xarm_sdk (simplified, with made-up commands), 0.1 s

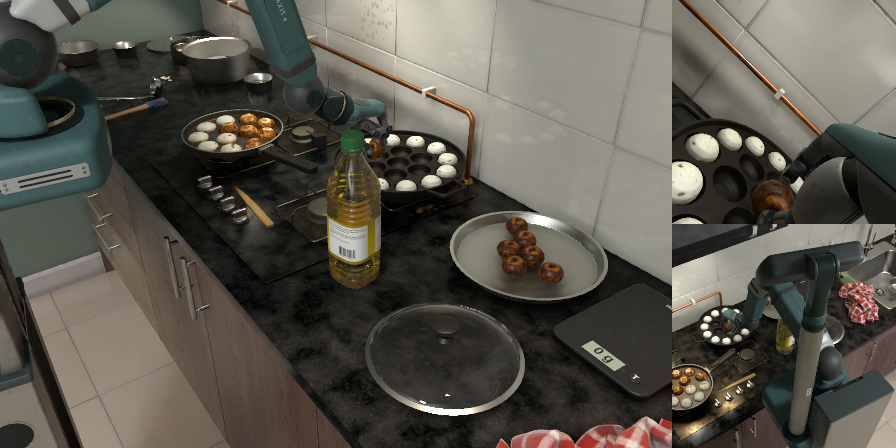R 673 106 115, 32 4 -95, 94 14 32, 12, tips 15 28 124, 16 66 125, 7 44 69. Base. Camera 95 -955 708, 35 76 -55, 90 -43 -3
arm.set_servo_cartesian([672.7, 105.6, 114.9, 161.2, 0.2, 98.5])
arm.set_gripper_position(104)
arm.move_thumb(15.0, 28.1, 124.1)
arm.move_index(15.5, 65.8, 125.2)
arm.move_middle(6.6, 43.9, 69.4)
base.move(0.0, 0.0, 0.0)

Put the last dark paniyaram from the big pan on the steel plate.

arm.set_servo_cartesian([673.1, 105.6, 117.5, 161.3, 0.2, 98.5])
arm.set_gripper_position(77)
arm.move_thumb(15.0, 30.6, 123.7)
arm.move_index(15.5, 63.8, 125.0)
arm.move_middle(6.5, 44.0, 70.1)
base.move(-0.1, 0.0, 0.0)
